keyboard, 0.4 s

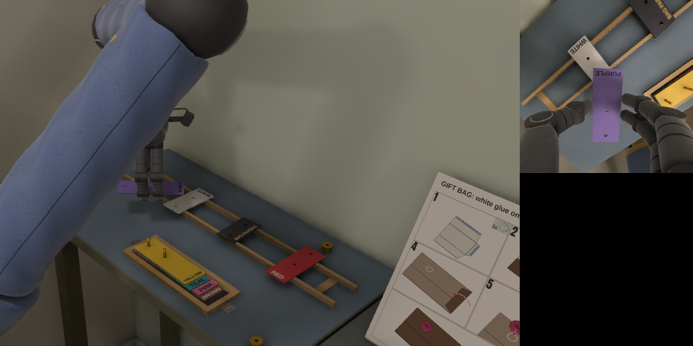R -189 698 1203, 1 100 0, 7 0 -100, 46, tips 0 -34 177, 15 34 178, -15 35 178. Base. Camera 775, 2 48 87, 100 -4 0

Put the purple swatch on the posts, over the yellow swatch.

> d16 s58 e16 x3
